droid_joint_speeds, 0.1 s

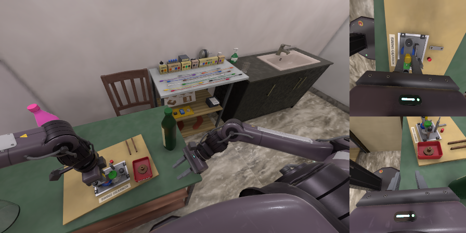R joints -2 70 -25 123 -52 12 29, 320 -131 91, 1 77 -64, 100 -1 0, 40. L joints 103 38 -122 111 -64 1 -105, 427 164 91, 0 0 -100, 100 8 0, 19. Torso joints 705. Base. Camera 128 -33 666, 62 -27 -73, -40 -92 0

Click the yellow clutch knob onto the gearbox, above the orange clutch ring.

[0.02, -0.02, -0.01, -0.01, -0.02, 0.00, 0.00, 0.64, -0.08, -0.05, -0.02, -0.10, 0.06, -0.03, -0.04, 0.91, -0.001, 0.000, 0.000, 0.00]
